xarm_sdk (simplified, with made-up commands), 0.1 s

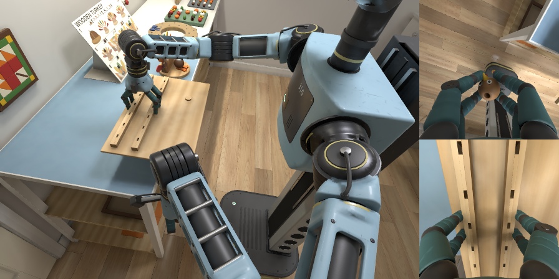R 572 -99 925, 0 0 -100, -100 -1 0, 78, tips 19 -47 131, 19 47 131, -19 47 131, -19 -47 131. L 361 271 923, 0 -1 -100, 35 -94 1, 11, tips 19 14 131, 19 -14 131, -19 -15 131, -19 13 131. Base. Camera 298 483 1468, 3 -66 -75, -99 -14 8
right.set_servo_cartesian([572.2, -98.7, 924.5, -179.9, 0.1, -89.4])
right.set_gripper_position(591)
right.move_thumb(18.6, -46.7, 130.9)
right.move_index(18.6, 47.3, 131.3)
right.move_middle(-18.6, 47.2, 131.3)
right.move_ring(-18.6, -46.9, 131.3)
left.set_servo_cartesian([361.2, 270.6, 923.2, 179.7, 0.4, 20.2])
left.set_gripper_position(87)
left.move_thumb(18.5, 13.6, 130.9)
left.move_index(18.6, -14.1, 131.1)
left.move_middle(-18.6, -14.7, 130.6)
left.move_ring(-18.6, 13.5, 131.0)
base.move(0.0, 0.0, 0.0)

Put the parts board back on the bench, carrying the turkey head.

right.set_servo_cartesian([572.5, -98.7, 926.0, -180.5, 0.0, -89.4])
right.set_gripper_position(480)
right.move_thumb(18.5, -10.3, 124.1)
right.move_index(19.6, -6.7, 116.3)
right.move_middle(-17.6, -4.8, 117.3)
right.move_ring(-17.6, 3.1, 117.3)
left.set_servo_cartesian([361.6, 270.8, 923.0, 179.7, 0.5, 20.2])
left.set_gripper_position(86)
left.move_thumb(18.6, 13.7, 131.0)
left.move_index(18.6, -14.0, 131.1)
left.move_middle(-18.6, -14.5, 130.6)
left.move_ring(-18.6, 13.2, 131.2)
base.move(6.7, 0.0, 0.0)
